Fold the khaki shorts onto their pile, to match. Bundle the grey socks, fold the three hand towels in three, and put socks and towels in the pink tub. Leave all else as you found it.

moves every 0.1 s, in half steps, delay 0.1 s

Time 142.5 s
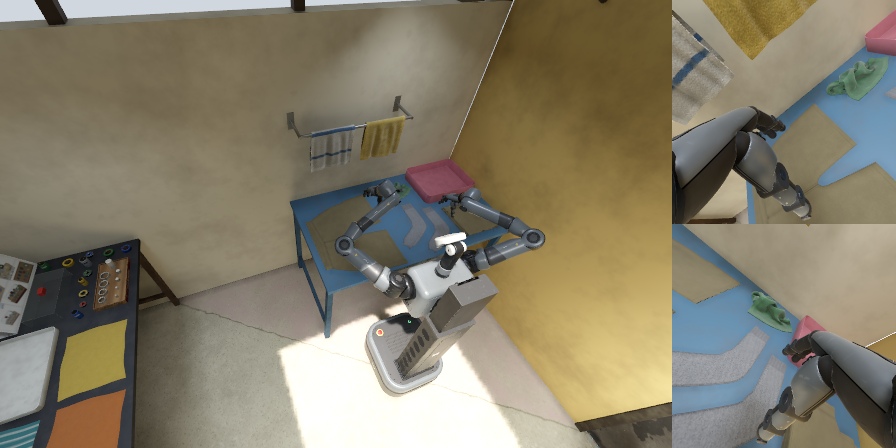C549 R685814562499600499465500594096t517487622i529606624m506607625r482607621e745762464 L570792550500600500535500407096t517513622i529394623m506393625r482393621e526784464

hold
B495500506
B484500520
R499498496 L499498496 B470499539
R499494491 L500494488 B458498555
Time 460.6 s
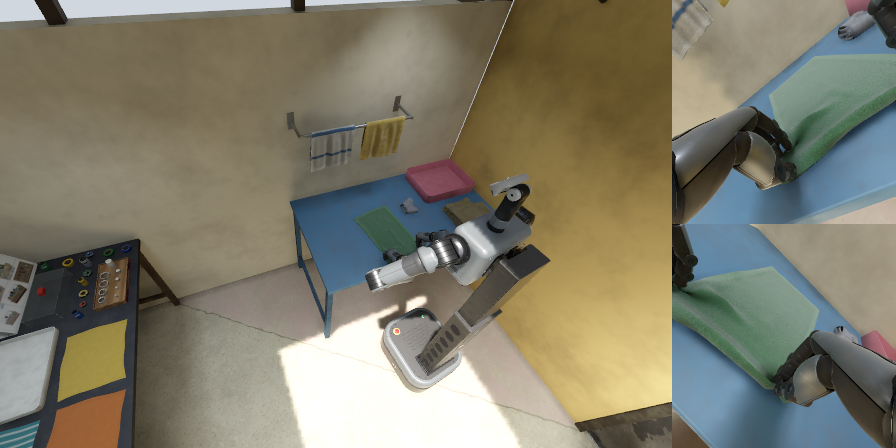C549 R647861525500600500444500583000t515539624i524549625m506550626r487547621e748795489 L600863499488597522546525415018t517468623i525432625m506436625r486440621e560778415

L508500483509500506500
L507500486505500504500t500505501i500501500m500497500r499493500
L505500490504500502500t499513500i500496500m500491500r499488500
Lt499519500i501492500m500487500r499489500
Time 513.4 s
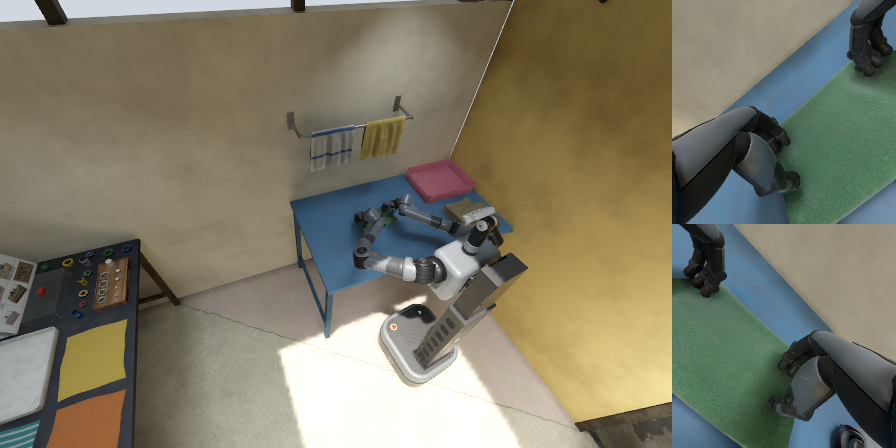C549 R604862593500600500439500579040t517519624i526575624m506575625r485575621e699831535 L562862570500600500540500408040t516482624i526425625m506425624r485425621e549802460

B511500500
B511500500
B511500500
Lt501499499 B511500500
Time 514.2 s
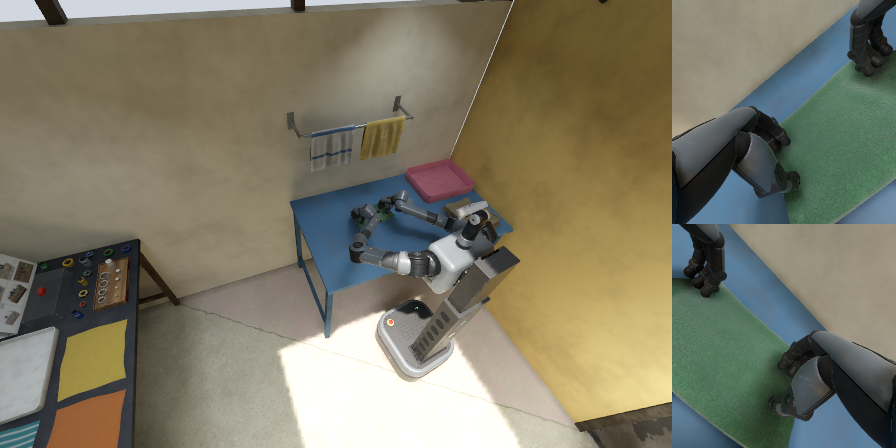C549 R600862601500600500439500579040t517519624i526575625m506575625r485575621e695831543 L557862578500600500540500408040t517481623i526425625m506425624r485425621e544802468

Rt499500500 B510500500
Rt499500500 B509500500
Rt500500499 Lm500499501 B509500500
Rt501500500i500502500 B508500500
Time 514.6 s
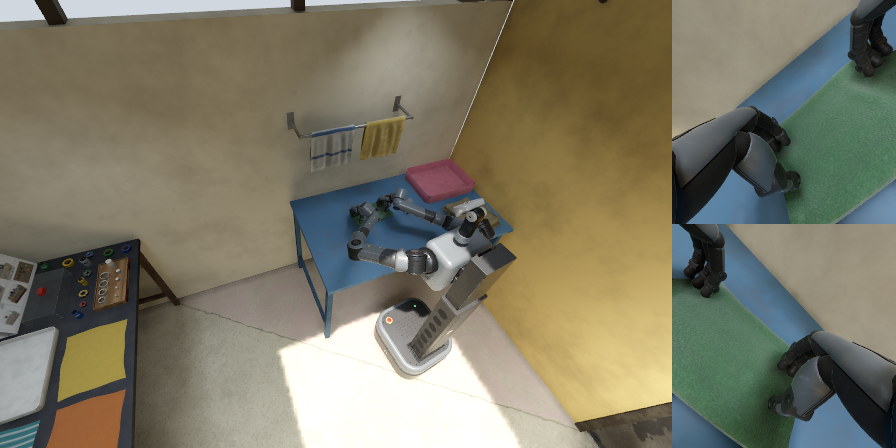C549 R598862605500600500439500579040t516519624i526575625m506576624r485575621e693831547 L555862582500600500540500408040t517481624i526425625m506425624r485425621e542802472

Ri500502499 B508500500
Rm500500501 B507500500
B506500500
Rt500501500i500501500 B505500500
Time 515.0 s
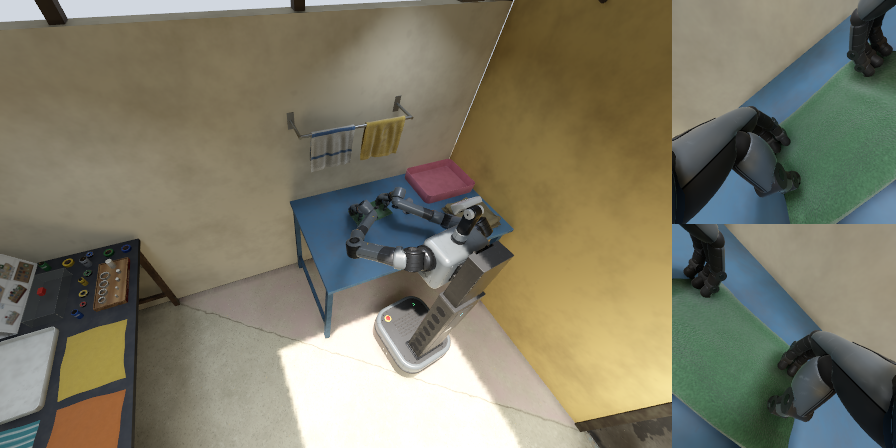C549 R596862608500600500439500579041t517518623i526575624m506576624r485575621e691831550 L554862585500600500540500408040t517481624i526425625m506425625r485425621e540802475

B505500500
Lt499500500 B505500500
B504500500
Ri500500501
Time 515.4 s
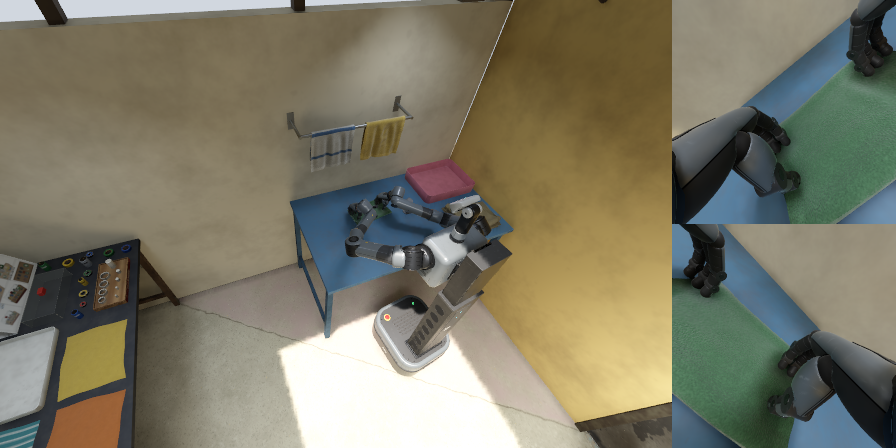C549 R595862610500600500439500579041t517518624i526576624m506575625r485575621e690831552 L552862587500600500540500408040t517481624i526425625m506425625r485425621e539802477

Rm500501500 B501500500
Lm500498500
B501500500
Rt500501500 Lt500499500 B502500500
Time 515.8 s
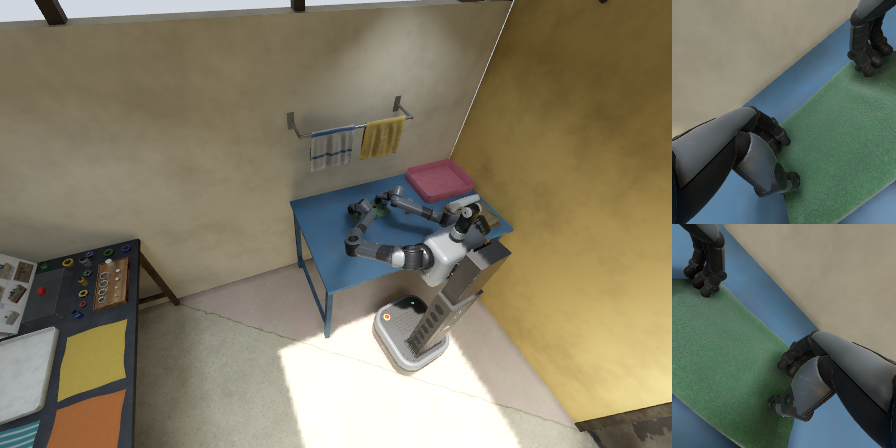C549 R595862611500600500439500579041t517518624i526575625m506575625r485575621e690831553 L552862588500600500540500408040t516482624i526425625m506425625r485425621e539802478

B503500500
Ri500501500 B504500500
Rt499502500 Lt501499500 B506500500
Lm500499500 B507500500
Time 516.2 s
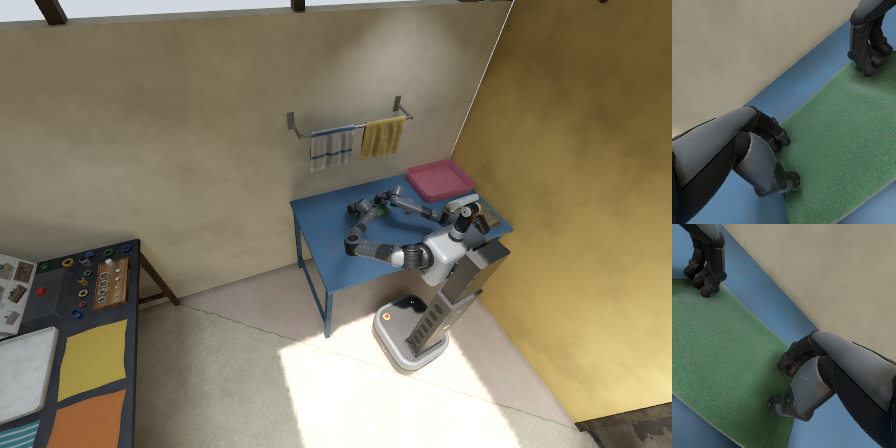C549 R594862612500600500439500579040t517518624i526575625m506575625r485575621e689831554 L552862589500600500540500408040t516482624i526425625m506425624r485425621e538802479

B508500500
Rt500501500 B508500500
B509500500
B510500500
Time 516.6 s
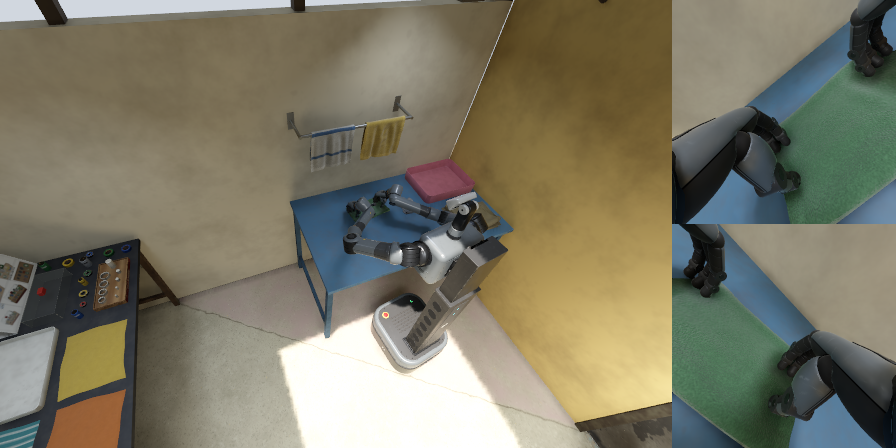C549 R592862615500600500439500579039t516519624i526575625m506575625r485575621e687831557 L550862592500600500540500408040t517482624i526425625m506425624r485425621e537802482

Rt501500500 Lm500499501 B510500500
B510500500
Lt500499500 B510500500
Rm500502500 B510500500
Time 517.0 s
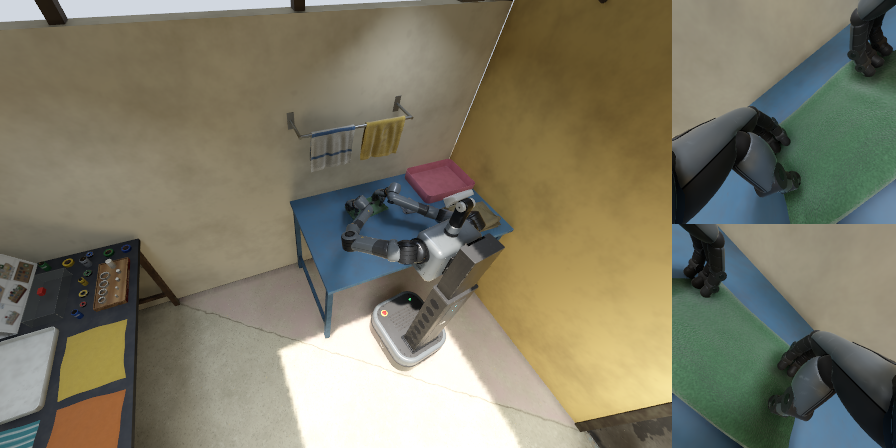C549 R590862619500600500439500579040t517519624i526575625m506575625r485575621e685831561 L548862596500600500540500408040t517482624i526425625m506425625r485425621e535802486

B509500500
Ri500502499 B509500500
Rm500501500 B508500500
B506500501
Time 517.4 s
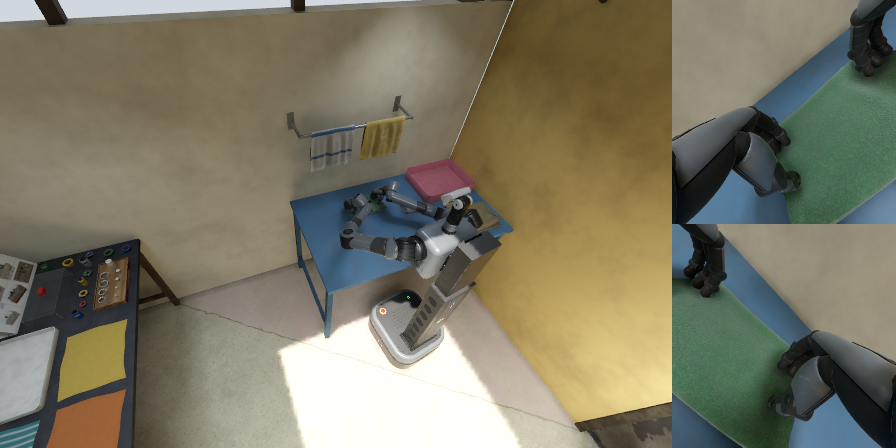C549 R588862622500600500439500579040t517519624i526575625m506576624r485575621e683831564 L546862599500600500540500408040t517482624i526425625m506425625r485425621e533802489

B505500501
Ri500501501 B504500500
hold
Ri500500501 B501500500
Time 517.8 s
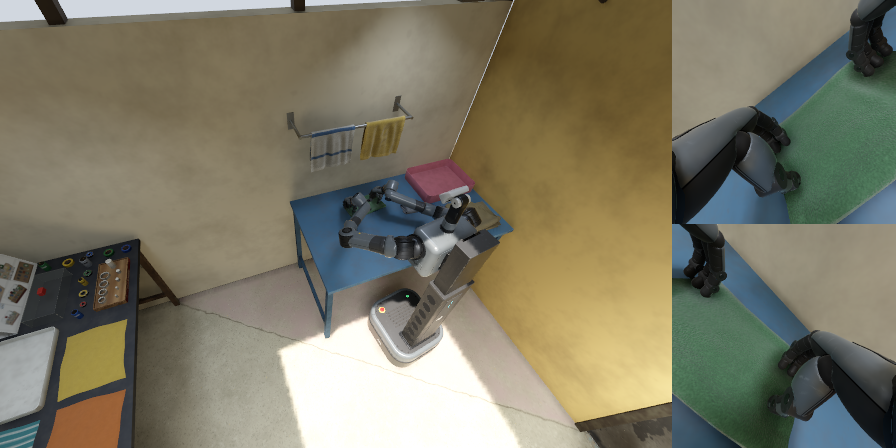C549 R587862624500600500439501579041t517519624i526576624m506576624r485575621e682831566 L545862601500600500540500408040t517482624i526425625m506425625r485425621e532802491

Lt499499500m500498500 B502500500
Rm500500501 B504500500
B507500500
B508500500
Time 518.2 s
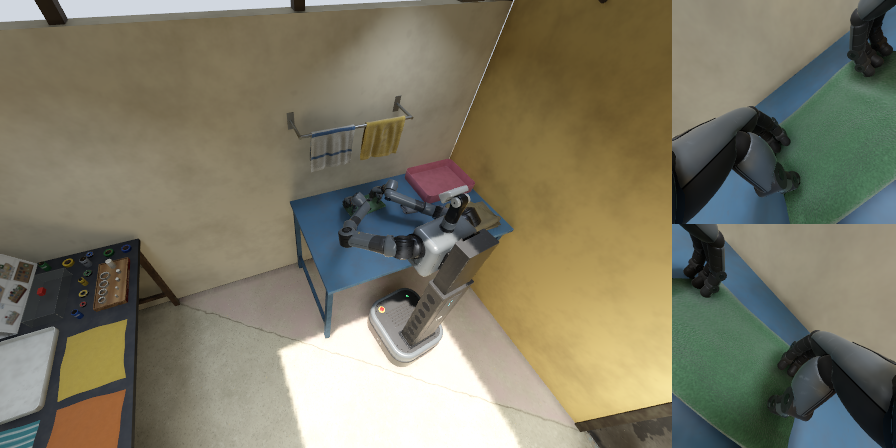C549 R587862625500600500439500579041t517519624i526575625m506576624r485575621e681831567 L544862602500600500540500408040t516481624i526425625m506425624r485425621e531802492

Rt499500500 B506500500
hold
Lt501499500
Lm500499501
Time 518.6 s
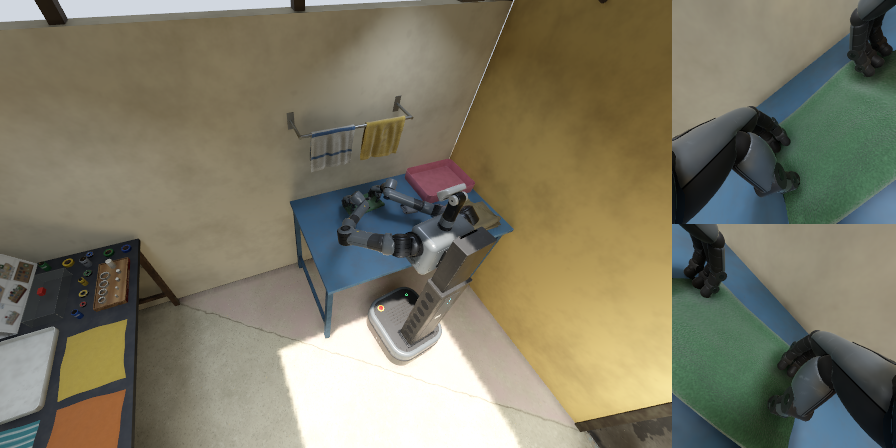C549 R585862627500600499439501579040t517518624i526575625m506575625r485575621e680831569 L543862604500600500540500408040t516481624i526425625m506425624r485425621e530801494

Lt501500500
Li500501500
L498504501
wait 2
R505502511t501500500i500500499 L507502510t501500500i500500499
R513502523 L514502522
